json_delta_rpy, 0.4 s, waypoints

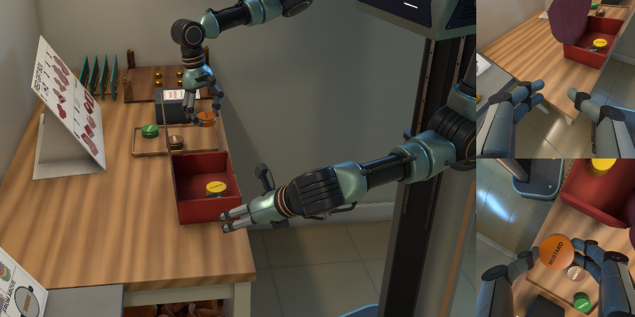R 334 -441 131, -14 12 -98, 97 20 -11, 44, tips 0 -30 145, 12 30 146, -12 31 146. L 486 43 145, 29 -73 -62, -96 -23 -17, 34, tips 0 26 146, 12 -25 147, -12 -25 147. Base. Camera 922 894 834, -40 -77 -50, -89 46 0

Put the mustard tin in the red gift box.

{"right": {"position": {"x": 40.3, "y": 104.8, "z": -7.4}, "rotation": {"roll": 0.3, "pitch": 0.2, "yaw": -3.5}, "grip": 0.23, "thumb": {"thumb_x": 0.0, "thumb_y": 15.0, "thumb_z": -3.9}, "index": {"index_x": 0.0, "index_y": -13.6, "index_z": -3.0}, "middle": {"middle_x": 0.0, "middle_y": -13.3, "middle_z": -2.9}}, "left": {"position": {"x": 0.1, "y": 0.0, "z": -0.2}, "rotation": {"roll": -0.1, "pitch": 0.0, "yaw": 0.0}, "thumb": {"thumb_x": 0.0, "thumb_y": 0.0, "thumb_z": 0.2}, "index": {"index_x": 0.0, "index_y": -0.1, "index_z": -0.1}, "middle": {"middle_x": 0.0, "middle_y": -0.8, "middle_z": 0.2}}}
